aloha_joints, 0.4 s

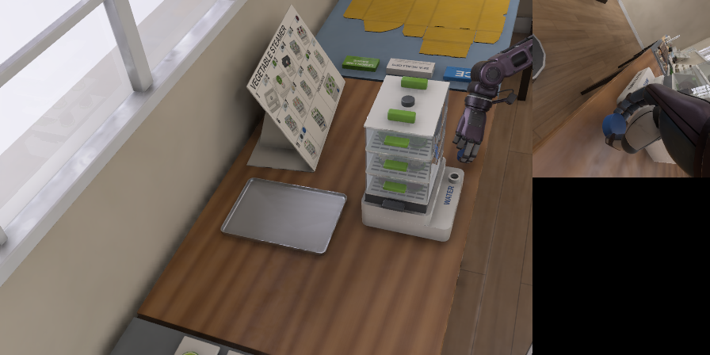R joints 90 65 -106 98 121 -47 -78, 484 -219 43, 24 0 -97, -1 100 0, 28, tips 13 18 104, 21 59 105, 5 59 105, -8 34 49, -18 34 44. Torso joints 634. Base. Camera 546 963 1057, 28 -68 -67, -96 -27 -13
[1.579, 1.126, -1.844, 1.708, 2.103, -0.828, -1.360, 0.35, 0.013, 0.018, 0.104, 0.021, 0.059, 0.105, 0.005, 0.059, 0.105, -0.008, 0.034, 0.049, -0.018, 0.034, 0.044, 0.634, 0.000, 0.000, 0.000]

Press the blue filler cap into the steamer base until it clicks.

[1.679, 1.062, -1.830, 1.882, 1.963, -0.807, -1.032, 0.16, 0.016, 0.051, 0.092, 0.018, 0.042, 0.100, 0.005, 0.043, 0.099, -0.009, 0.036, 0.046, -0.018, 0.035, 0.043, 0.644, 0.000, 0.000, 0.000]
